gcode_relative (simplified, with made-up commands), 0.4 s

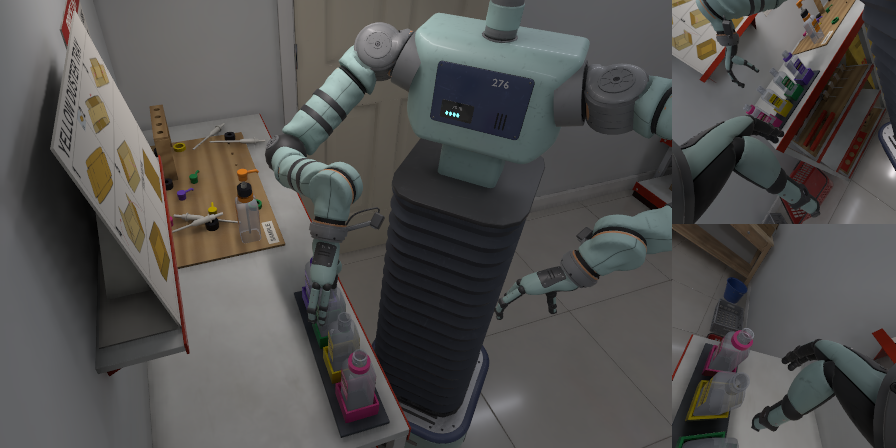R 510 -110 209, 1 1 -100, 98 19 1, 73, tips 13 -3 105, 18 82 105, 3 82 105. L 337 210 182, 0 0 -100, -50 87 0, 81, tips 13 10 103, 18 -89 104, 3 -90 105. Base. Camera 1014 160 879, -68 -34 -65, -46 89 1

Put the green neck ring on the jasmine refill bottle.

T1 G91 G1 X-56.0 Y-72.0 Z-8.9 A-0.2 B-0.2 C4.8 S72.7
